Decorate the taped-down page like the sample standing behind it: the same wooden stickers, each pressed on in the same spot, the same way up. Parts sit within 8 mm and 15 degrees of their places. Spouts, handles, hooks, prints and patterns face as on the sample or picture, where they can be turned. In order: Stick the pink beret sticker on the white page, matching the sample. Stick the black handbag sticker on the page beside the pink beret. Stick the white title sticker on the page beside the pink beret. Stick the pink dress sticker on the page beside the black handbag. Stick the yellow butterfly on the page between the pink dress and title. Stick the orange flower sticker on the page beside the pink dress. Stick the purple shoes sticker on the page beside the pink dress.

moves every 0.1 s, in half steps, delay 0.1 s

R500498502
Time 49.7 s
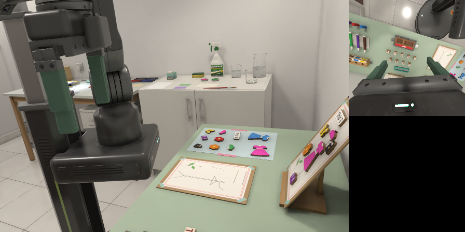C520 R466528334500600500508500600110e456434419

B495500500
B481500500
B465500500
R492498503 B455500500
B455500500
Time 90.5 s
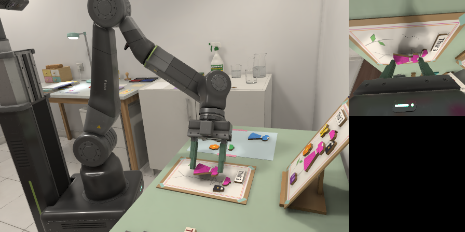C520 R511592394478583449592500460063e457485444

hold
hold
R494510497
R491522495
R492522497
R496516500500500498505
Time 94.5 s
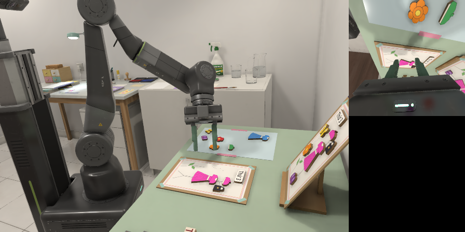C520 R515588418496583445600500493044e446482450

R526498604504460500500
R526502604504460500500
R526504604504458500500
R526506602502458500500
R524508598502462500500
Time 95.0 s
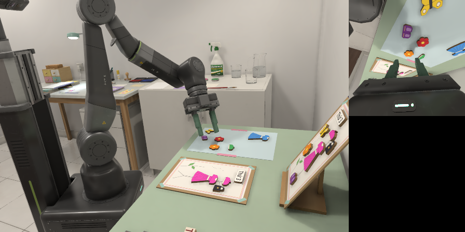C520 R521588446516584449595500531044e443482456

R521508589502466500500
R518510571502472500500
R512510548502480500500
R507506525502488500500
hold
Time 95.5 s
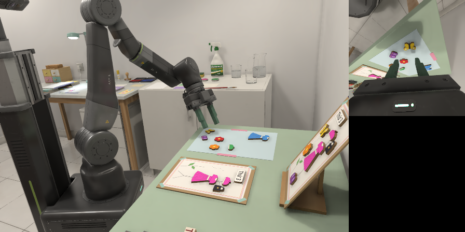C520 R526591467530585456583500556044e446483462

hold
hold
hold
R501518504
R503534508
R501536506
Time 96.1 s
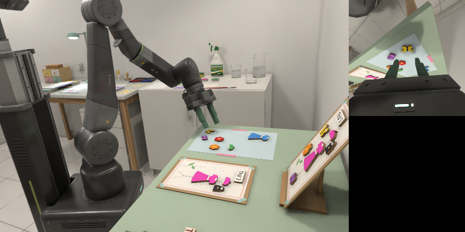C520 R527592469531585457581500558044e447483463

R500524502502500500487
R498512500
R498504498
hold
hold
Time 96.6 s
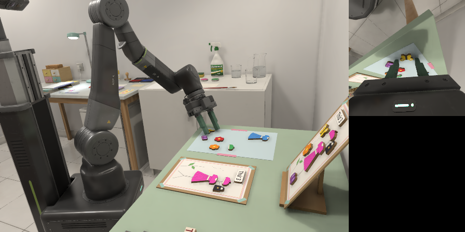C520 R527598470530585457581500558035e450485466

hold
hold
R500490498
R499478494
R499470474500494500500
R500472448500488500500
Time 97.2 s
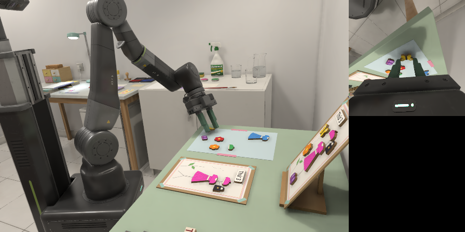C520 R527595469531585458581500559033e449484464

R501478424500484500500
R499482407500480500500
R501486397498476498500
R501490391498474498500
R501494391500474500500
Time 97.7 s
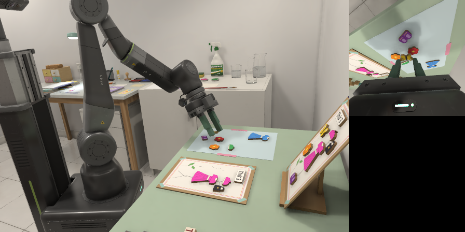C520 R528590446538585464569500572033e439481453

R501496391500476500500
R501500391498476500500
R501504393498476500500
R500506399498478500500
R501508407498480500500
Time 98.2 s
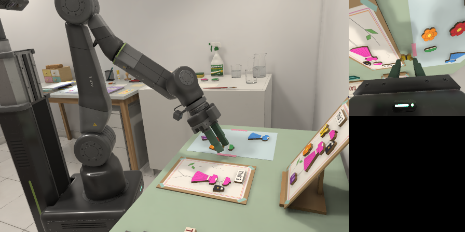C520 R528590417545585474550500586033e434480447

R501510426500484500500
R502510448500488500500
R501506474
R501502492498498500500
hold
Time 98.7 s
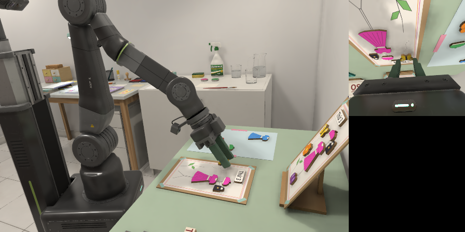C520 R528593403548585479540500592033e438481444

hold
hold
hold
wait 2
R500510496
R499520490
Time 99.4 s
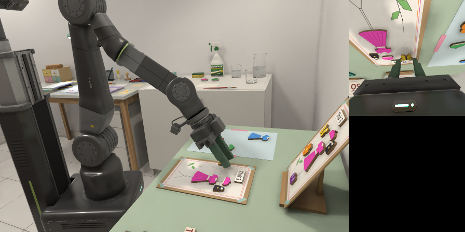C520 R528593403548585479540500592033e438481444

R499522492
R500518498500500500505
hold
hold
hold
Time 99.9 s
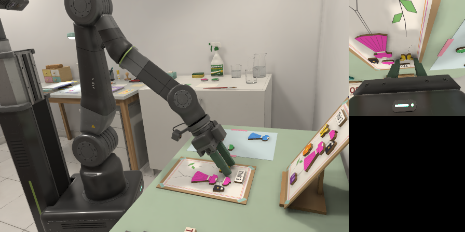C520 R529597401548585479540500592038e443482442

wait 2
R498494500
R498488502
R494488503
R491492505
R491498505
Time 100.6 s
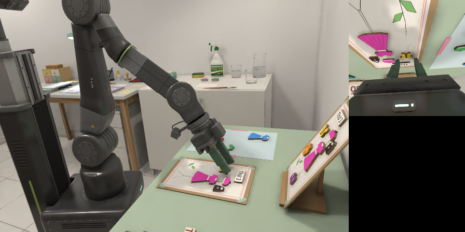C520 R528595402548585479540500592038e441481443

hold
hold
R500498500500500500462
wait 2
R500500500
hold
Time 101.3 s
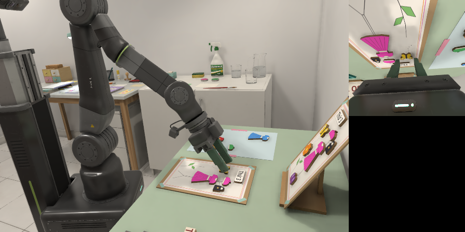C520 R527595402548585479540500592035e440481443

hold
hold
R500506500
R500510500
R500512502
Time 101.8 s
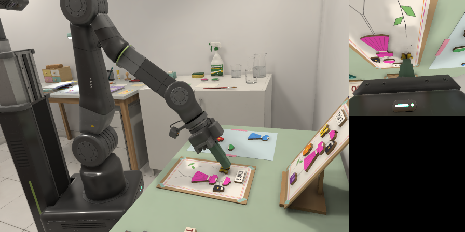C520 R527596402548585479540500592000e440481443

R500512502
hold
hold
R500494500
R500476504502498502540
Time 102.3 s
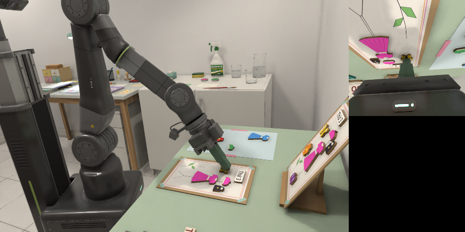C520 R527596402549585478540500592000e441481443

R499468522502490500540
R497472542500482500540
R499480560500476498540
R499486574500470498521
R498492584500466498500
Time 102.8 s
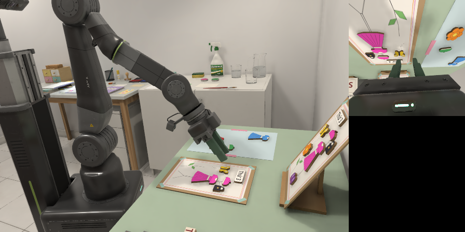C520 R527590410551585485529500596040e433480445

R497496586500464500500
R498502582500464500500
R499506574500468498500
R499508560502476498500
R499508544502482500500
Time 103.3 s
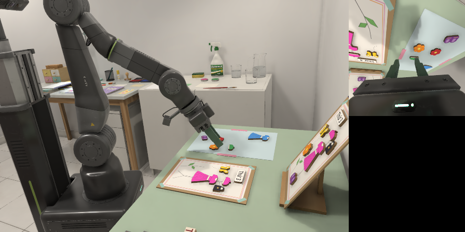C520 R526590432554584500499500600042e426480446

R499506522500490500500
hold
R500500500
hold
R500502502
R499518510
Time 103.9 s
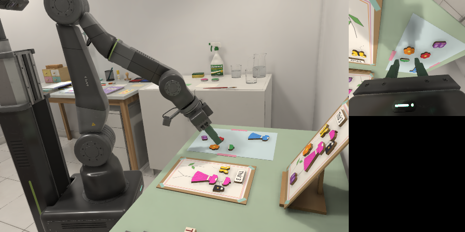C520 R526591437554584505490500600042e427480446

R498534516
R499534512
R500524504500500500487
R498514500
hold
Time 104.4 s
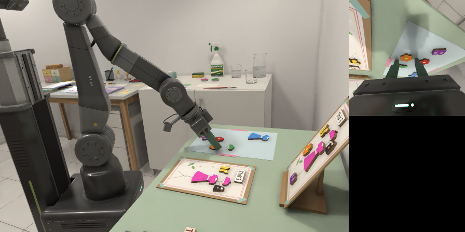C520 R526598440554584505490500600042e433480447

hold
hold
hold
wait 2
R502490500
R500478496
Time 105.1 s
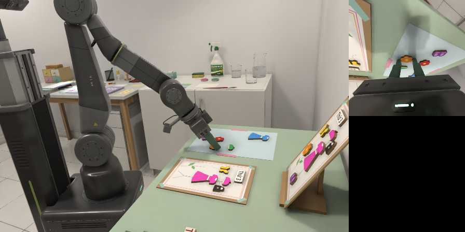C520 R526598440554584505490500600031e433480447

R491472479
R479474457
R472478434
R468486419500498500500
R466494417
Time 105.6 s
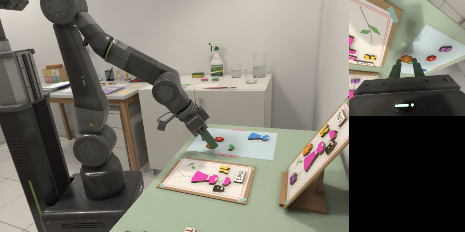C520 R521592429554584505490500600031e425480446

R467500421
R472506436
R482510453
R491508475500498500500
hold
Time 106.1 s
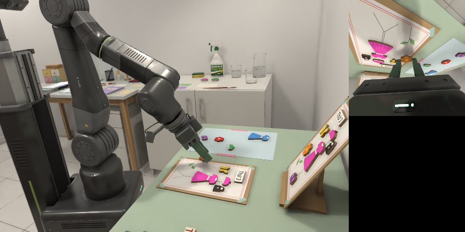C520 R515592412554584506489500599031e425480446

hold
hold
R497510496
R493520491498500502500
R495522491
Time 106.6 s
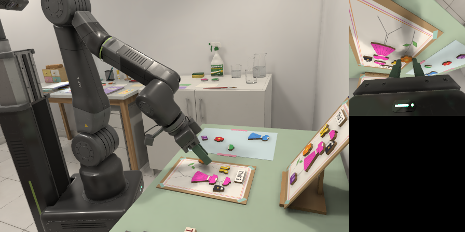C520 R514594411554584507488500599031e426480446

R498518498500500500505
R500510500
hold
hold
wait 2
R502492500
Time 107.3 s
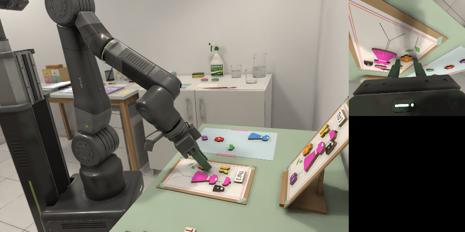C520 R514597410554584506488500599036e430480444

R502484500500500500464
hold
R500496502
hold
hold
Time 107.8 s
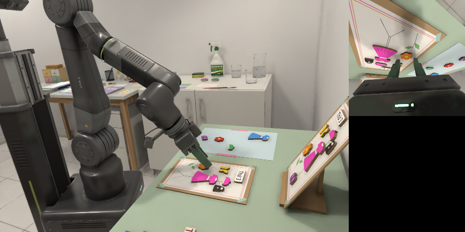C520 R514595410554584506489500599028e428480445

hold
hold
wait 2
R500506500
R500510500
R500512500
